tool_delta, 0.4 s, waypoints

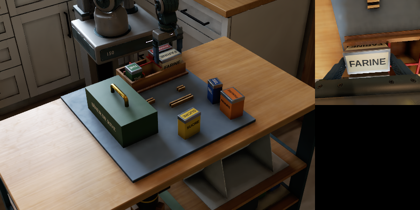R 13 918 1528, 0 100 0, -83 0 -55, 97. Base. Camera 1015, -2 60 80, 100 3 0

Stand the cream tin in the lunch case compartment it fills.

R500500501500500500510 B500500500
